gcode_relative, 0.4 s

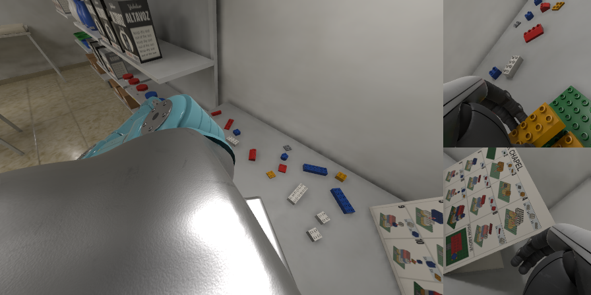R 469 -300 238, 0 0 -100, 96 29 0, 51, tips 15 14 124, 21 80 125, 4 79 125. L 38 613 59, 1 -1 -100, -100 -9 -1, 26, tips 15 -27 124, 24 -67 125, 7 -68 125. Base. Head 78 49. Camera 91 76 584, 14 65 -75, 98 -21 0

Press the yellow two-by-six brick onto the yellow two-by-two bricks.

T1 G91 G1 X0.0 Y0.0 Z0.0 A0.0 B0.0 C0.0 S51.1
T2 G91 G1 X-2.0 Y0.2 Z-5.0 A0.1 B0.2 C-0.3 S10.6
